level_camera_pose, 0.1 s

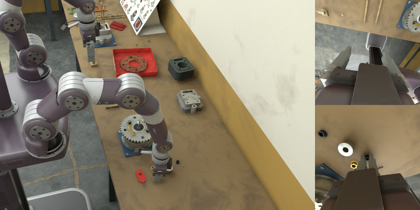R 100 1183 820, -1 100 1, -2 0 -100, 12. L -213 888 1224, 0 100 1, 32 1 -95, 94. Base. Camera 1199, 6 69 72, 100 -9 0
R525796455499600501498500400012 L447722556500600501532501405094 B500500500

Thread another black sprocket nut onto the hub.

R525796455499600500498500400000
